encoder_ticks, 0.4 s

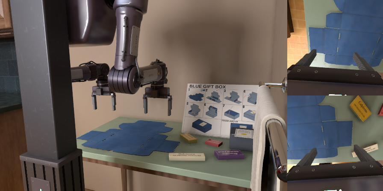R joints -12 -4 1 107 -24 -96 22, 385 -186 950, -1 2 -100, 0 -100 -2, 110. L joints -7 1 -14 102 -1 -95 16, 406 130 946, -1 -2 -100, 0 -100 2, 110. Torso joints 945. Base. Camera -649 -576 1226, 90 40 -17, 40 -92 -3
1907,2008,2062,3270,1773,961,2301,110,1967,2057,1886,3209,2033,969,2225,110,945,0,0,2048

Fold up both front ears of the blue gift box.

1755,2042,2043,3282,1778,1113,2323,56,1780,2048,1959,3267,2008,1096,2164,56,945,0,0,2048
